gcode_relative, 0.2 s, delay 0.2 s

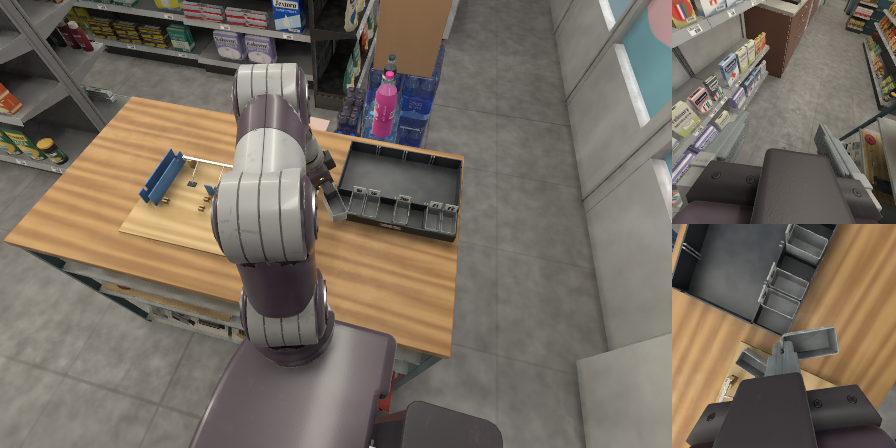R 117 -592 1017, -27 -19 -94, -58 81 0, 3. L 337 411 1183, 85 18 -50, 21 -98 0, 94. Base. Head -75 58. Camera -42 -67 1713, 14 -51 -85, -97 -26 0

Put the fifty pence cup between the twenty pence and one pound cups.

T1 G91 G1 X-45.7 Y-16.3 Z-0.4 A-0.3 B-0.1 C-6.3 S0.0
